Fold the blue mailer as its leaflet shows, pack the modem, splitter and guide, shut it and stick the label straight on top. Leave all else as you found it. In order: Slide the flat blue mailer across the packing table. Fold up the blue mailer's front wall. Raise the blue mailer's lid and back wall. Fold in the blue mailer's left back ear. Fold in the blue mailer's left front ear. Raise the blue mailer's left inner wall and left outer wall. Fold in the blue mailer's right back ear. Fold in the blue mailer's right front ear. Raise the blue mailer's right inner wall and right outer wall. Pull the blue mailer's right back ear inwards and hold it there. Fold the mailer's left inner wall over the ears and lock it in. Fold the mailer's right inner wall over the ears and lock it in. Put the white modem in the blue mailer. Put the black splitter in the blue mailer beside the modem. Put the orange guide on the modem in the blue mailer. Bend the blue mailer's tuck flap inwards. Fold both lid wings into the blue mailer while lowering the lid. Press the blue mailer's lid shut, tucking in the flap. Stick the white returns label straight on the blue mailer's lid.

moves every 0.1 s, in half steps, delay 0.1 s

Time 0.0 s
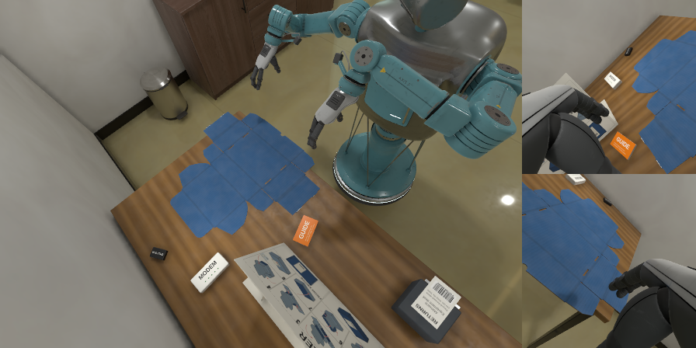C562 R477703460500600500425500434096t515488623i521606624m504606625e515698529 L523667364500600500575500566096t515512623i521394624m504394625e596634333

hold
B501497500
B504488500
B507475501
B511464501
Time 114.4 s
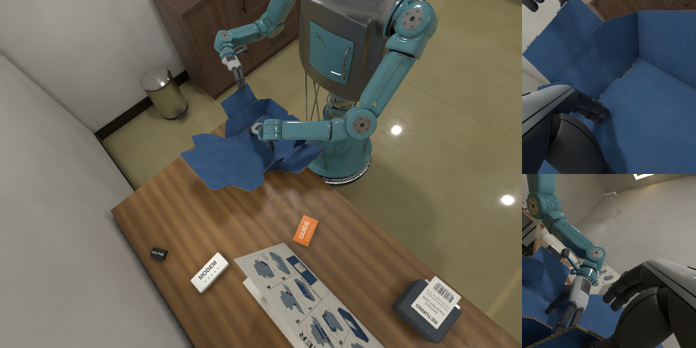C562 R450705452517577439526437427051t515514624i521580625m504578625e481702547 L467739408497600501566503425096t516508623i522394624m504394625e553689385

R489496460527482515500i500495501m500497500
R483500453526482518500t500507500i500499500m500499500
R477504446526484518500t501521498i500492499m500496499
R474508443526484518500t502534493i499484496m500492497
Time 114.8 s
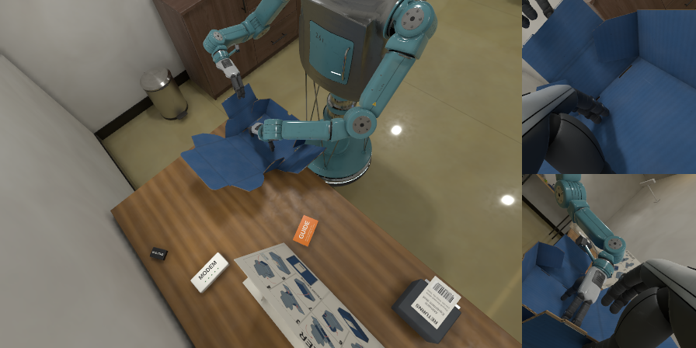C562 R447704443513590457543456421048t515513625i521575625m504575625e465696539 L467739408497600501566502425096t516509623i522394624m504394625e553689385

R473510441526484518500t503536488i499479494m500489496
R473512441526484518500t499491501i500507501m500503501
R473512441526484518500t498476506
R473512441526484518500t497470507
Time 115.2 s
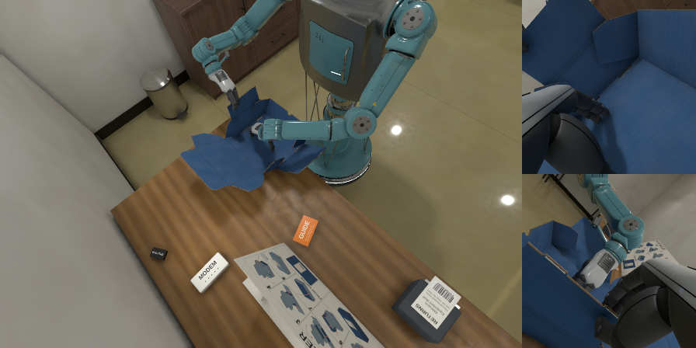C562 R441707432505597477557478421020t516533621i520566623m504570624e453690522 L467739408497600501566502425096t516509623i522394624m504394625e553689385

R475512439526484518500t498482502
R476510442523486516500t499490500
R484506465513490511500t500497499 Lm499499501
Rt501506499
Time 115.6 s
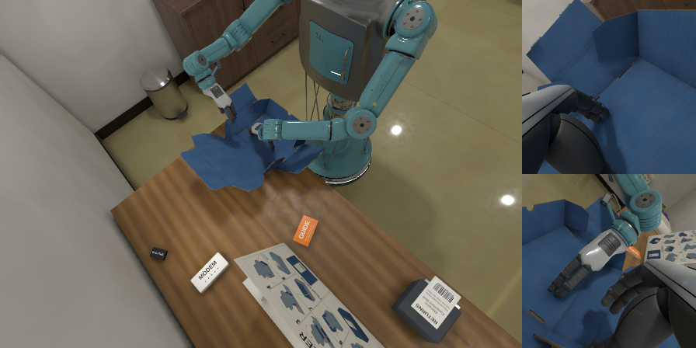C562 R435709421495600495567499426051t514509625i521574625m504574625e448681502 L467739408497600501566502425096t516508623i522394624m504393625e553689385

R498502501500500500500t501509499
Rt501509500
hold
hold
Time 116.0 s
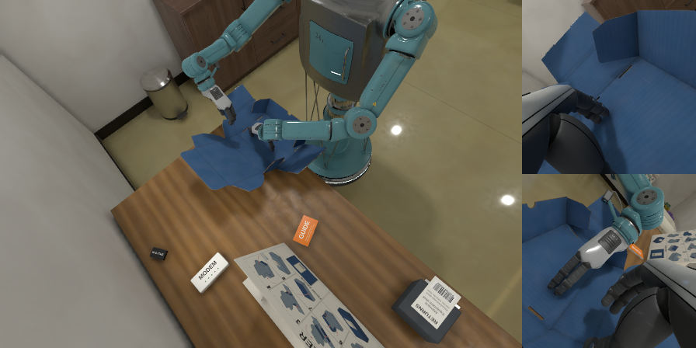C562 R435709420495600495568500426042t515518624i521574625m504574625e448679499 L467739408497600501566503425096t516508623i522394624m504394625e553689385

hold
hold
Lm500499501
hold
hold
hold
hold
hold
hold
hold
hold
Lm499499500
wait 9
Lm500499500
hold
R495506504 Lt501498500
R472526520 Lm500499501
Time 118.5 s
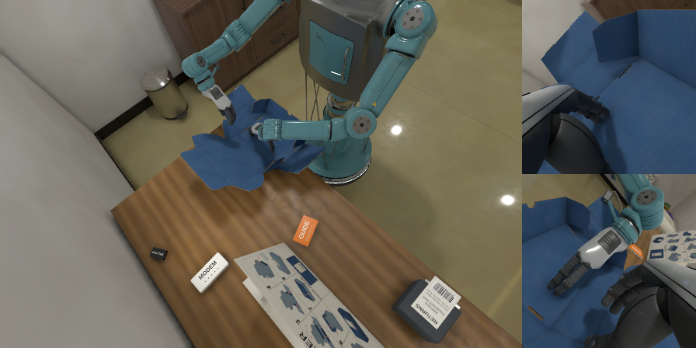C562 R435709420495600495568500426040t516519624i521574625m504574625e448680499 L467739408498600501566502425096t517508623i522394624m504393625e552689385

R455544533 Lm500500501
R459552530
R472550518
R485548506
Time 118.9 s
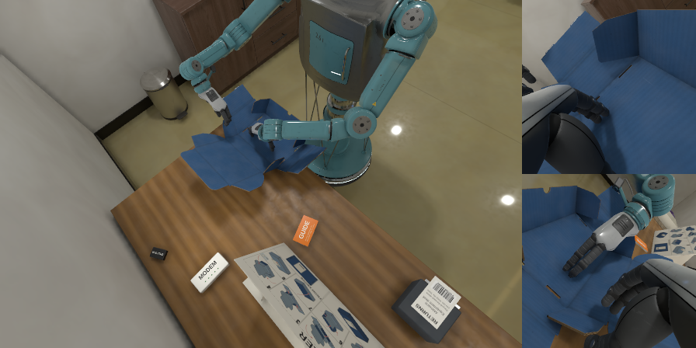C562 R428718426495600495568500426040t516519624i521574625m504574625e447681503 L467739408497600501566502425096t517508622i522394624m504393625e553689385

R494544500
R498528499
Lm499500501
hold
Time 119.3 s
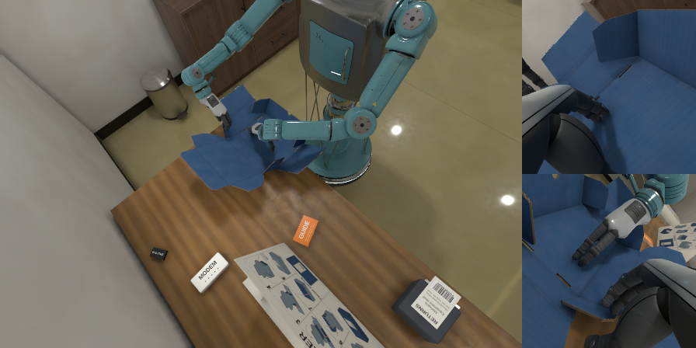C562 R426725427495600495568500426040t516519624i521574625m504574625e449682502 L467739408498600501566502425096t517508622i522394624m504393625e553689385

Lt500499501m499501502
Rm500499500
R503500495t500504500i500496500m500496500
R508500490 Lm500500501
R511502487t500505500m500496500
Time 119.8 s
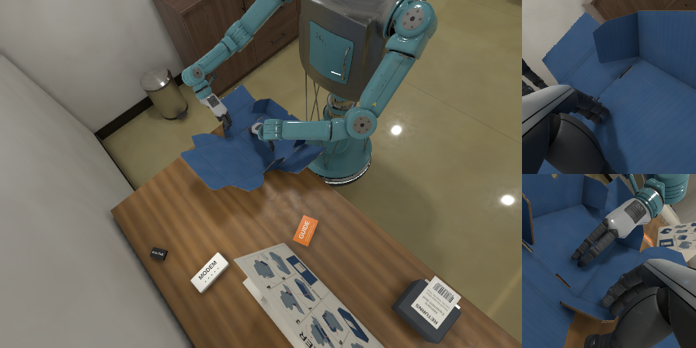C562 R427725426495600495567500426036t516521625i521572625m504572625e449682502 L467739409497600501566503425096t516508623i522394624m504394626e553689385

R511502487t499505500i500497500m500496500
R511502487i500497501m500496501
R511500487t500505500i500497501m500496501 Lm500499500
R511500487t500505500i501496500m500495500
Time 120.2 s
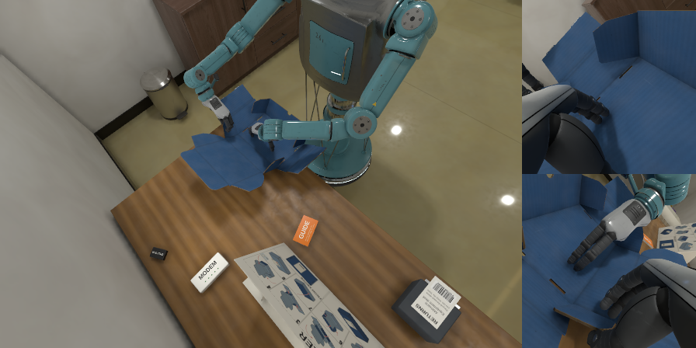C562 R430725423495600495568500426027t515526625i521569626m504567626e450683501 L467739409497600501566503425096t516508623i522394624m504394626e553689385

R510500485t500505500i501494500m500494500
R512502484t500505500i500494500m500494500
R513502486t500505500i500494500m500494500
R511502487t500500499i500494500m500494500
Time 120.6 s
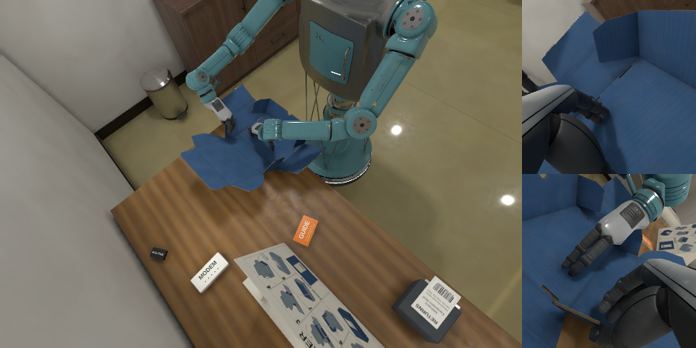C562 R432725420495600495568500426015t515532625i521562626m504560626e450683499 L467739409497600501566503425096t516508623i522394624m504394625e553689385

R511500487t500499500i500494500m500494500
R508500490i500494500m500494500 Lm500499500
Ri500493499m500495499
R499502498t501507498i500496498m500498498
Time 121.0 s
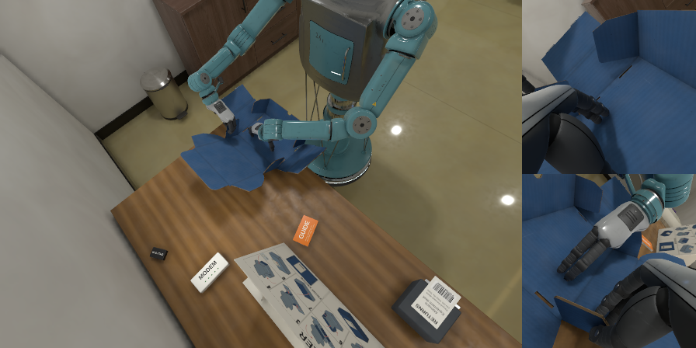C562 R434725418495600495568500426009t515530625i521555626m504553626e451683497 L467739409497600501566502425096t516508623i522394624m504394625e553689385

Rt502520494i499490495m500495497
Rt504532486i498484491m500492495
Rt504534482i498481489m501489493
Rt504532483
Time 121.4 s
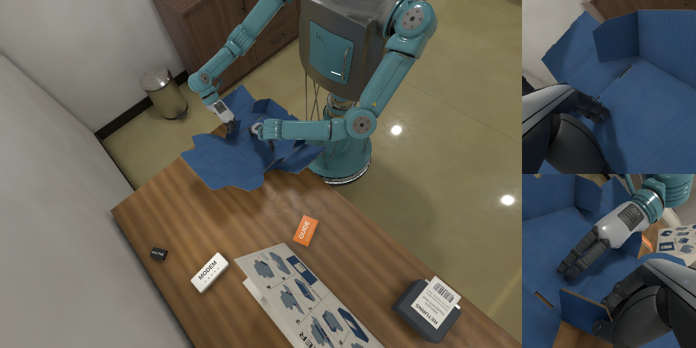C562 R434725418495600495568500426000t516538623i522549623m504551624e451683497 L467739409498600501566502425096t516508623i522394624m504394625e553689385

Rt504532483i497480489m500488493
Rm497488494 Lt500499500
R502500499500504500500
R516498504500518500500
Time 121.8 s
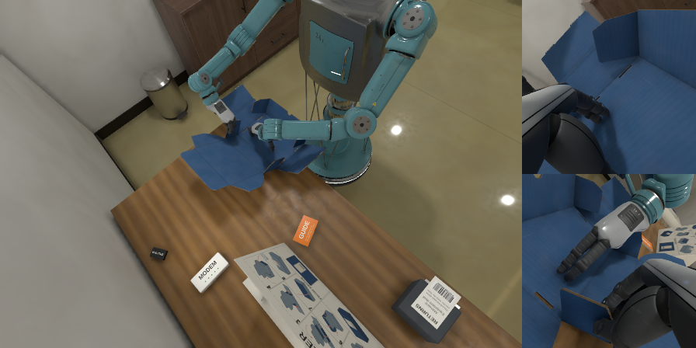C562 R435725418495600495567500426000t515538623i521549623m503550624e451684497 L467739409498600501566502425096t516508623i522394624m504393625e553689385

R531496508498530501500
R539500508494536502500
R538504508491536505500
R538510508489536505500 Lt499498500m499500501
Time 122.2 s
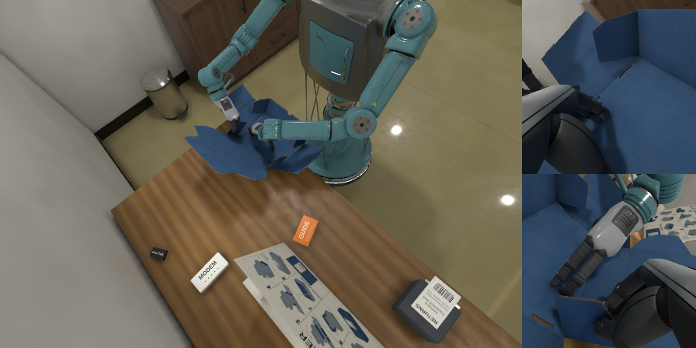C562 R441724419492599493550498413000t514538623i521549624m503550624e454689505 L467739409498600501566502425096t516508623i522394624m504394625e553689385

R535514507487534504500
R535516505487534504500
R530520504486532502500t507531484i498478487
R523524502490526501500
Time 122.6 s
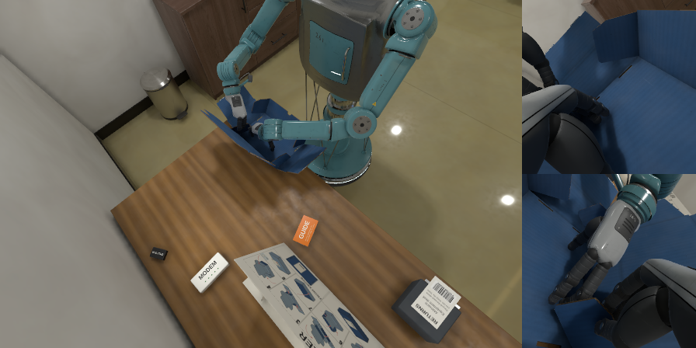C562 R447726420484598486527491404000t514539622i521550624m503550624e460697515 L467739409498600501566502425096t516508622i522394624m504394625e553689385

R516528500494518500500 Lm500500501
R510524499498508499500
R508522498t506532483i498479488m502490494
hold
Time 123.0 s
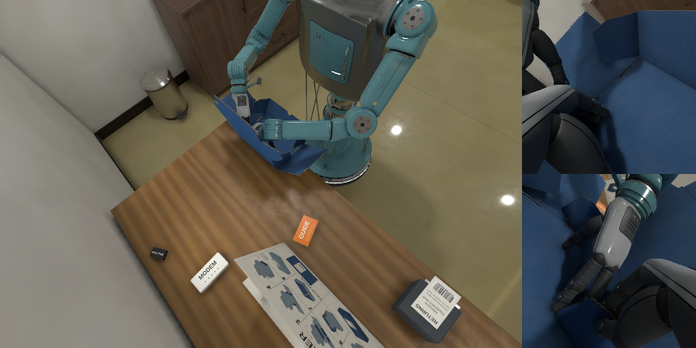C562 R449727420480597483516486402000t514539622i521551624m503549624e466701519 L467739409497600501567503425096t516508622i522395624m504393625e553689385

hold
R505516496 Li499499500
R505514496
hold
hold
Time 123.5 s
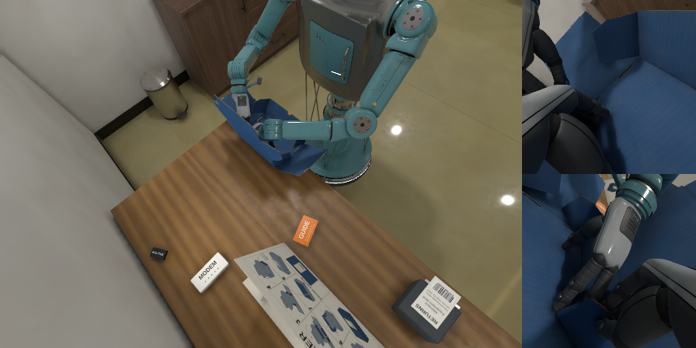C562 R449727420480597483516486402000t514539622i521551624m502549624e466701519 L467739408497600501567503425096t516508622i521395624m504393625e553689385

hold
Li500498499
hold
Lm501501501
hold
Lt500499501
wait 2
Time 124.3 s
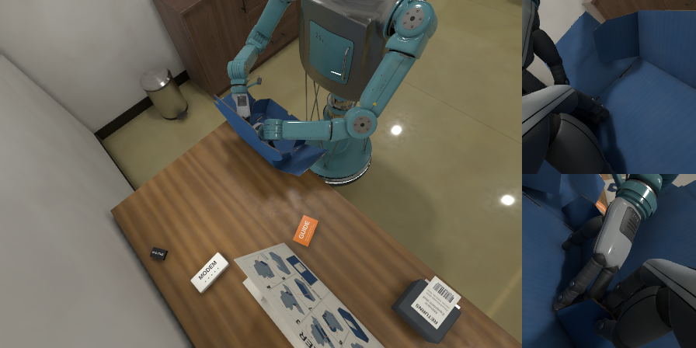C562 R449727420480597483516486402000t514539622i521551624m502549624e466701519 L467739408497600501567503426096t516508623i521395624m504393626e553689385

Lt500499500i500498499
Li500499499
Li500501500m500501500
Li500502500
Li500504501
Li500499500
Li500497500
hold
Li500499500
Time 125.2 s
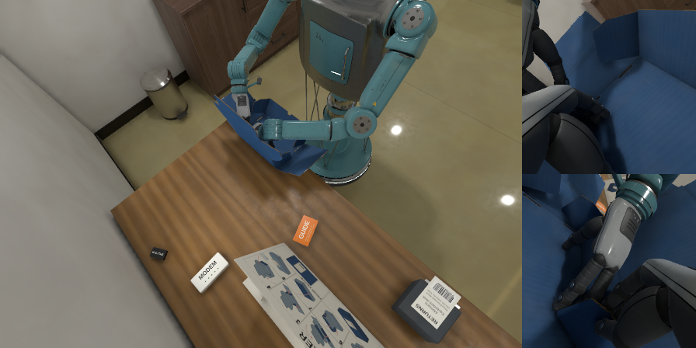C562 R449727421480597483516486402000t514539622i521551624m502549624e466701519 L467739408498600501567502426096t516508623i521396624m504393625e553689385

Li500499500
Lm500502501
hold
L507508496
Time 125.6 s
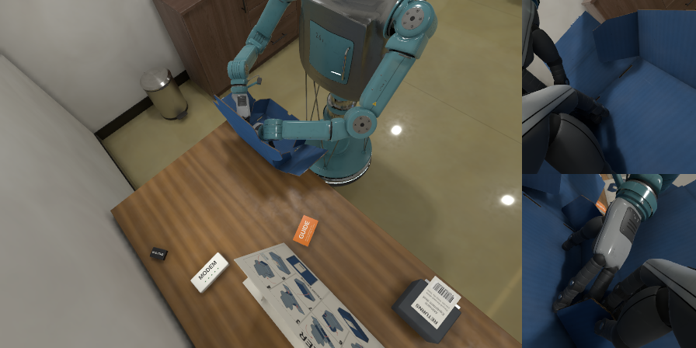C562 R449727421480597483516486402000t514539622i521551624m502549624e466701519 L467739408498600501567502426096t516508623i521395624m504393625e553689385

L524476483498496494500
R503512497 L543440469499492496500
R504512499501500498500 L548412470501488502500t500503501m501500500
L549410480504484505500m500499499
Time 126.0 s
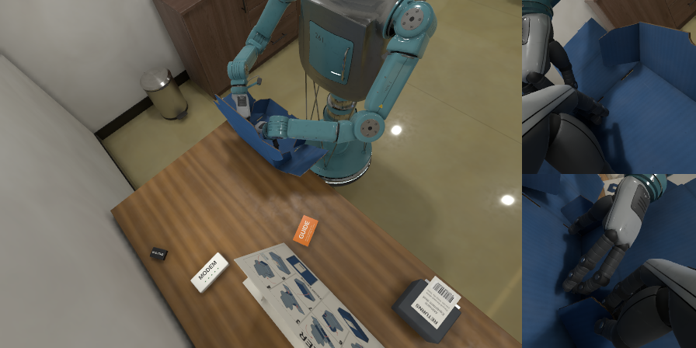C562 R449727420481597483516486402000t514539622i521551625m502549623e466701519 L473731404499600501570501428096t516507623i521394624m504395626e557688381

L548408493508480508500t499504500
L551412498511476509500
R502512499 L559422494511476509500
L565436486513476511500
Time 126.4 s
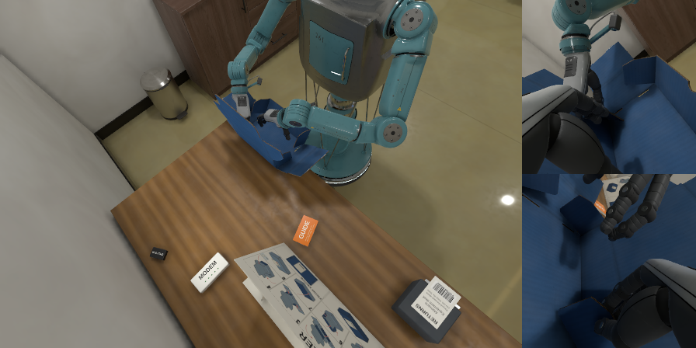C562 R449727420481597483516486402000t514539622i521551625m502550623e466701519 L484711403491599505580510440096t515512623i521394624m504394625e571687373

L574454473515476510500
L583470463515474508500
L589484455515474508500
L592492450517476508500
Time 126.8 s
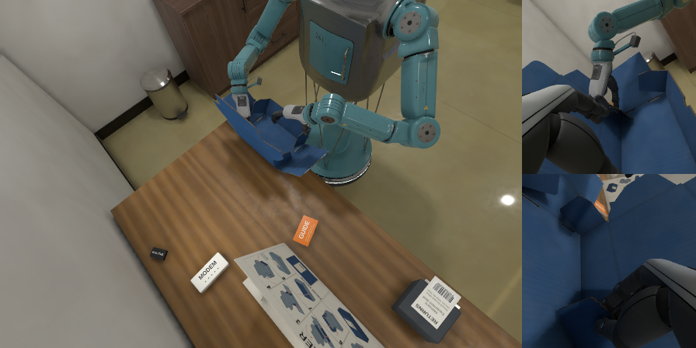C562 R449727420481597483516486402000t514539622i521551625m502550623e466701519 L500702397482598513588522458096t515512623i521394624m504394625e592685369

L593500447517476508500
L589506448517476508500
L580516453516480506500
L573526455518482505500e592406512
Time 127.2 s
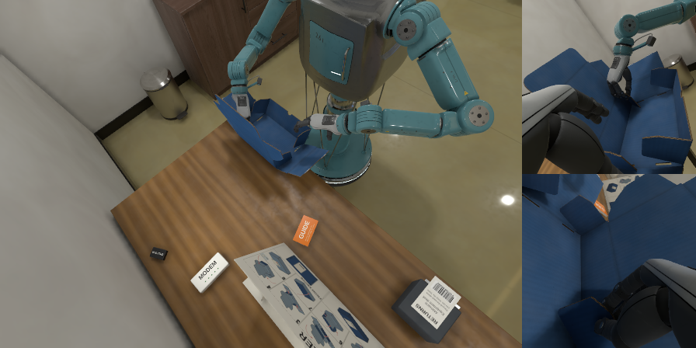C562 R449727420481597483516486402000t514539622i521551625m502550623e466701519 L519702387473594520592531477096t515512623i521394624m504394625e622675371

L567536457518482505500e572414513
L561542458516482506500e557466532
L560548461516482506500e546524556
Rt505531484i498477487 L556560462519482507500e537562573
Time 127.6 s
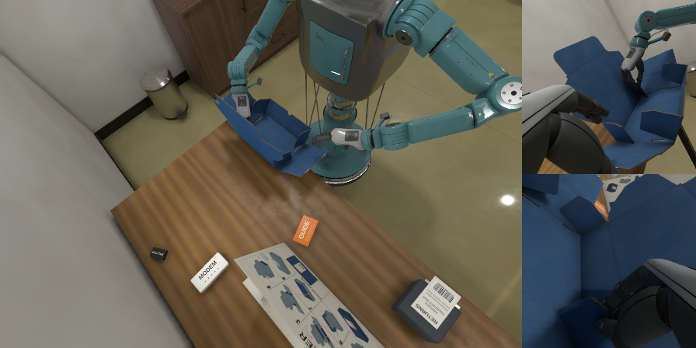C562 R449727420481597483516486402000t514539622i521551625m502550623e467701519 L533709378465590528592538493096t515512623i521394624m504394625e638661375

L547574466521482509500e518578572
L523590479524486510500e492588562
L502592493520488511500e474584549
L494558500512494507500
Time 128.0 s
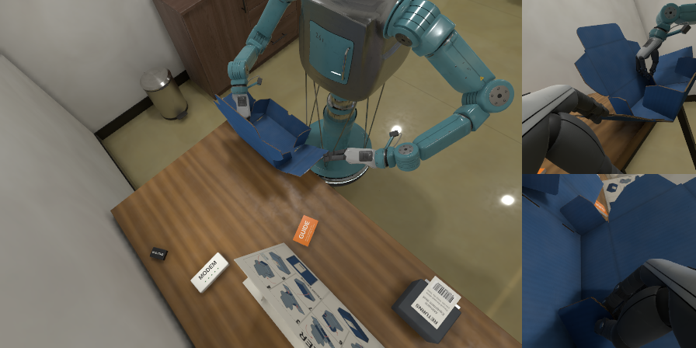C562 R449727420481597483516486402000t514539622i520551625m502550623e466701519 L540725372455581537589544511096t515512623i521394624m504394625e642676390

R502512499 Lm501498500
Li499502501m502497500
L497504505m502496500
L501504502i499503501
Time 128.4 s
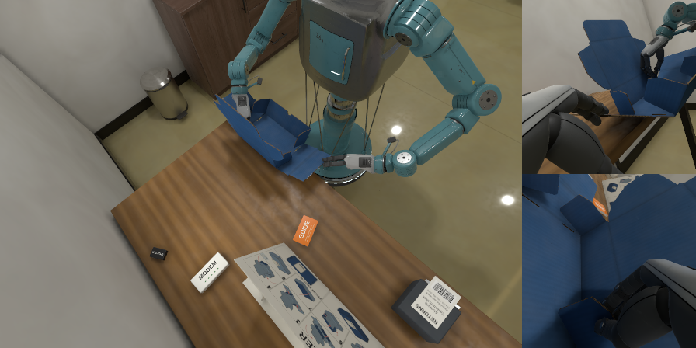C562 R449727420481597483516486402000t514539622i520551625m502549623e467701519 L540729372452579538587546515096t515512623i522392623m503396625e639683393

L513504488499502498500m503496500
L523510477502502499500i498505502m503496500
L519528480504500501500
L508540492507498502500i499501501m500500499
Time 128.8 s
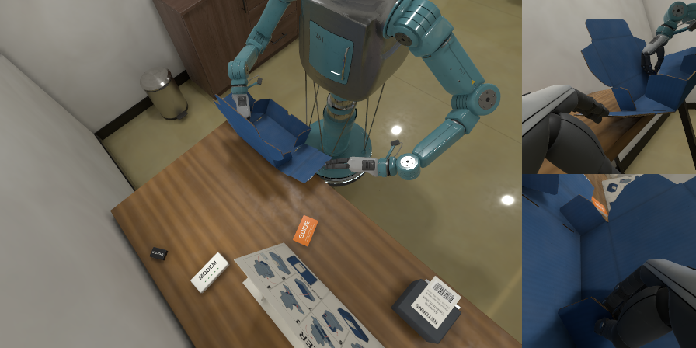C562 R449727420481597483516486402000t514539622i520551625m502550623e467701519 L543731369452578539587546515096t515512623i521395624m505392625e639684394

L500530500i501499500m499502500
Li501498499
L500502500500500500500
Li500499500
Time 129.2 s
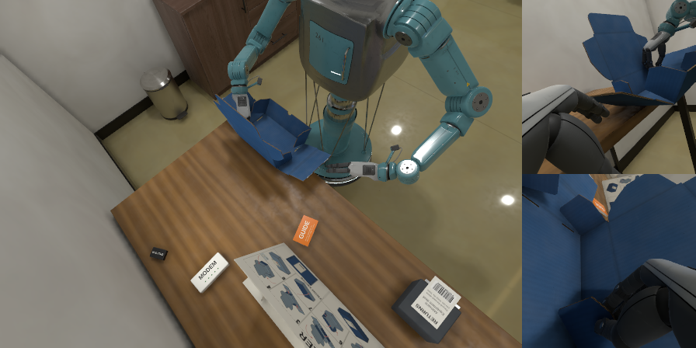C562 R449727420481597483516486402000t514539622i520551625m502550623e467701519 L543736369450577541587547517096t515512623i521395624m504393625e636687396

Li500499500
hold
hold
hold
Le490518517
